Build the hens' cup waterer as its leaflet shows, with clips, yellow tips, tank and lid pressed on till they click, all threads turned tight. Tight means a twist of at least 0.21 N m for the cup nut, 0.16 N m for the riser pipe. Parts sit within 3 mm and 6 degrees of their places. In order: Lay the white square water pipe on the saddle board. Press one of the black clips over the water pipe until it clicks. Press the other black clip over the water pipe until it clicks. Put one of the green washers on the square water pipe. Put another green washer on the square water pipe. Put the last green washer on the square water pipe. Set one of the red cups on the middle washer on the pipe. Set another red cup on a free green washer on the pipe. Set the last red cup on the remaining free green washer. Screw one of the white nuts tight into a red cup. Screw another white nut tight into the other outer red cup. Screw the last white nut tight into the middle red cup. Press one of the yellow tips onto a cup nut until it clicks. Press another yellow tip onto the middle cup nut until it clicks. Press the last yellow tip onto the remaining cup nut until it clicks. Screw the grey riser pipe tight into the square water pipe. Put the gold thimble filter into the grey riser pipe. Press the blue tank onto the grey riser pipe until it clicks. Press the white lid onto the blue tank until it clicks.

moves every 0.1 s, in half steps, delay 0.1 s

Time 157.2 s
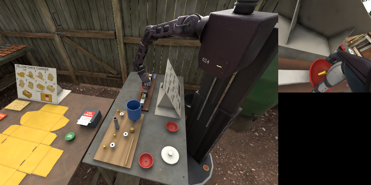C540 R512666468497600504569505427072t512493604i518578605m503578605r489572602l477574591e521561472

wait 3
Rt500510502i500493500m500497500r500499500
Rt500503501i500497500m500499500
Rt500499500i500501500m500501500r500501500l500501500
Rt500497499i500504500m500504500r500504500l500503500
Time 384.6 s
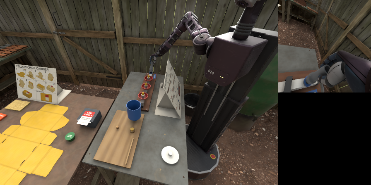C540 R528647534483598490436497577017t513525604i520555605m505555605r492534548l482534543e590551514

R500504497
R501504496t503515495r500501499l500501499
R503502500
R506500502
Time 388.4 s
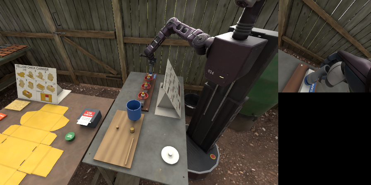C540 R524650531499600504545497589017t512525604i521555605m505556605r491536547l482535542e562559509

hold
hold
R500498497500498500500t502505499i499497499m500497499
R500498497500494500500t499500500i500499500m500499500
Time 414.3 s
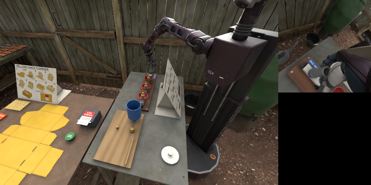C540 R525651531474597500597526498022t507523603i520557604m506559605r492536547l482535543e549555501

R502498501500412500500t504494501i500504501m499502500r500499503
R500498500500404500500t504497501i500501501r500498506l501498505
R499498502502402501500t503499501r500500503l500500503
R499498502502404501500r500500503
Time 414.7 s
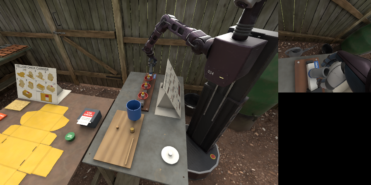C540 R525651532479597485579526555033t511517604i520562605m505562605r492534552l482533547e550550500

R499500502500404500500r500500502l500500501
R498498499500406500500l500500501
R498498499500416500500t501500500
R500498497500448500500r500500501l500500501
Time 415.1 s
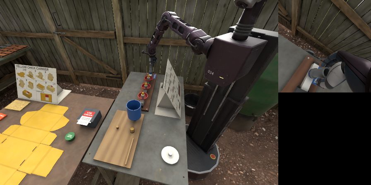C540 R525651532492597475527526593032t512517605i520561605m505562605r492534554l482533549e551546499

R500500497500480500500l501499501
Rl501499501
hold
hold
Rt500512500i500488500m500489500
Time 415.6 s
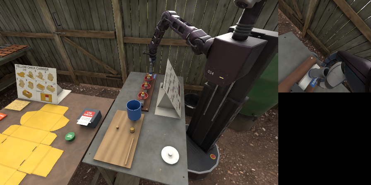C540 R525651532497596474512526596032t513517605i520561605m505562605r492534555l482533550e551545499

R501498498502502501500
Rt500505500i500498500m500497500
Rt501510497i499496498m500498498
R501498496500502500500t502523492i498490496m500492496r500500498l500500498
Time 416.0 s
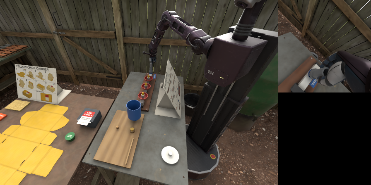C540 R525651532496597474513526596021t513522605i521555606m505556606r492534555l482533550e551544499

Rt504532485i497484493m499486493
R501498498500504500500t503530486i497484494r500500498l501500498
R501498498500508500500t504531486i498483494m500483493r500500498l501500498
R502498497500516500500r500500498
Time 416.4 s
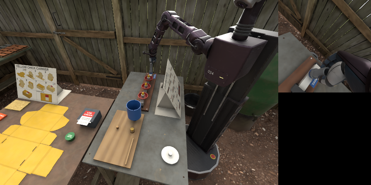C540 R525651532496597475515526595018t512524604i519554605m504556605r492534553l483533548e551544499

R502498497500526500500i498484495m500483493r500500498l500500498
R504498495500538500500
R504498495497546500500r500500498l500500498
R501498496497542500500
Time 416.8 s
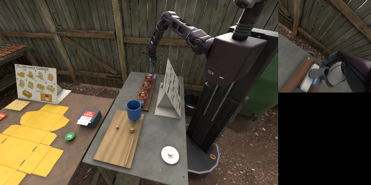C540 R525651532491597477535525590017t509525604i521553605m505556605r492534551l483533546e550545499

R501498496497532500500t510531486i496486494m499482492r500500498l500501498
R502498494499518502500
R504498495t514531486r499501498
hold
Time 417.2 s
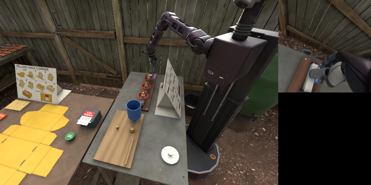C540 R525651532486597479551525582016t506525604i520552605m505557605r492534549l482534544e550546499

hold
R501498496498502499500t508517495i498493498m500490497
Rt499500500i500499500m500499500r501499501
Rt500498500i500502500m500502500
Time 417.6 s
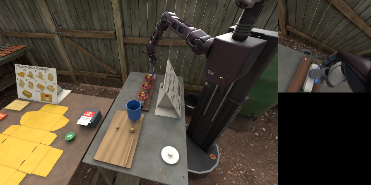C540 R525651532486597479552525582017t506525604i520553605m505557605r491535548l482534543e550546499

R500500497499500502500t500496500i500504500m500504500
Rt503489500i500511500m500510500r500500501l500500501
Rt505489500i500512499m500510499r499500503l500498502
R501498498t505493501i499509500m500504500l500499504
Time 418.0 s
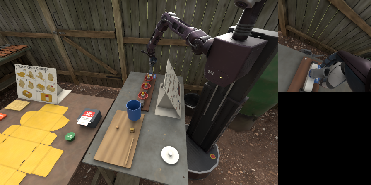C540 R525651532486597479551526582032t507517604i521560606m505564606r492534549l482534544e550547500

R501498498t504498500i499502500m500499500r500499503
Rt503501500r500501503
R501494498r500501503l500500501e494498498
R501482498l500500501e494484498
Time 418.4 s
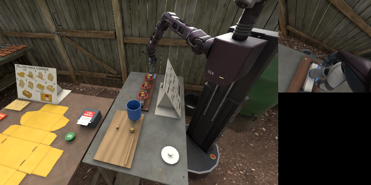C540 R525651532485597479551526582039t512514604i520565605m505565605r492534553l482533547e550547500

R500464497r500500502l500500501e497468500
R501452496l501500501e500456500
R501446496l501500501e503452500
R500446497l500500501e503454500
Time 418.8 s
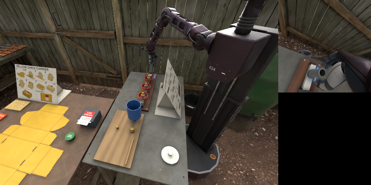C540 R525643532485597479551526582038t512514604i520565605m505565605r492534555l482532549e550540499

R500456497l500500501e502462501
R501472498e498474503
hold
hold
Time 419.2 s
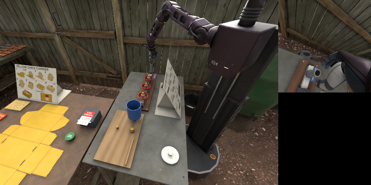C540 R525636532485597479551526582038t512514604i520565605m505565605r492534555l482532550e550531499

hold
hold
hold
R499482484500490500500t500503500i500498500m500498500
R494468468501480498500t501513498i499493499m500493498r500500498l500501499
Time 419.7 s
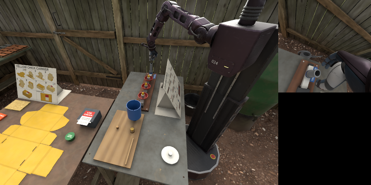C540 R525636532485597479551526582038t512514604i520565605m505565605r492534555l482532550e550531499

R491468440501466498500t501505500i500497500m500497499r500499500l500501500
R486482416500456497500t500498500i500501500m501500500l500500501
R483496404500448497500i501503500m500502501r500500501
R483504404498446499500
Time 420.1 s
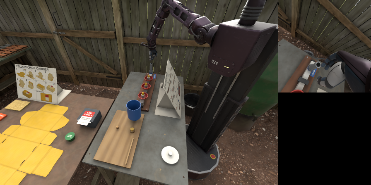C540 R523631521492597477533525591028t513520604i520561605m505561604r492533555l482533550e548523494

R485510405497444498500
R485510408496444499500
R487510409496444499500
R486508411494444501500
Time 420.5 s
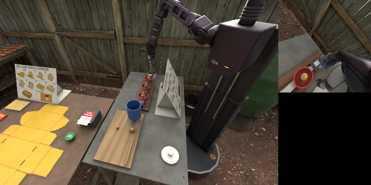C540 R520633502503597474495526597034t512516604i520563605m505562605r492534556l482533550e545522491

R486508411492446501500
R486510411492446501500
R484510407492444504500
R483508404491444505500
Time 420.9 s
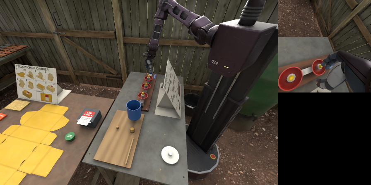C540 R517634484513595473459530586034t512516604i520563605m505562605r492534556l482533550e544525492

R483508398490444507500
R482508393490446507500
R478510382491448508500e487568513
R477510376491450511500e492598517
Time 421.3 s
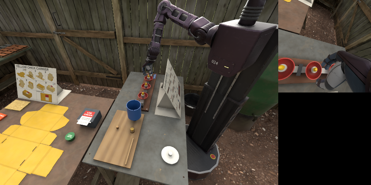C540 R514636463520594474428532561034t512516604i520563605m505562605r492534556l482533550e543533494

R481508394494460511500
R485502425498474509500e546666538
R488502440500482507500e553676520
R490502437500484507500e533650490
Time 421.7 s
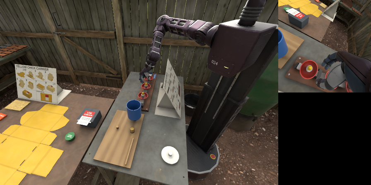C540 R509638443521595477411528537034t513516604i520563605m505562605r492534556l482533550e545558500

R488504427502484507500e502612464
R483504417505482506500e475576448
R483502411505482506500e447530441
R482500415505484509500e430488441
